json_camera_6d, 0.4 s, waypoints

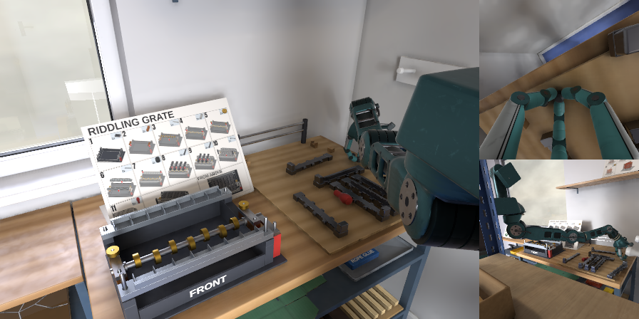R 425 -7 1157, 11 79 61, -48 58 -66, 11, tips 0 -13 151, 12 7 151, -13 7 151. Base. Camera 562, -1 -89 -46
{"arm": {"position": [0.425, -0.007, 1.157], "rotation": [0.872, 0.219, -0.438, -0.478, 0.576, -0.664], "gripper": 0.011, "thumb": [0.000, -0.013, 0.151], "index": [0.012, 0.007, 0.151], "middle": [-0.013, 0.007, 0.151]}, "base": [0.000, 0.000, 0.000]}

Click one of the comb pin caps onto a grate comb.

{"arm": {"position": [0.425, -0.015, 1.153], "rotation": [0.872, 0.219, -0.438, -0.478, 0.575, -0.664], "gripper": 0.000, "thumb": [0.000, 0.003, 0.142], "index": [-0.009, -0.005, 0.138], "middle": [0.009, -0.005, 0.137]}, "base": [0.000, 0.000, -0.001]}
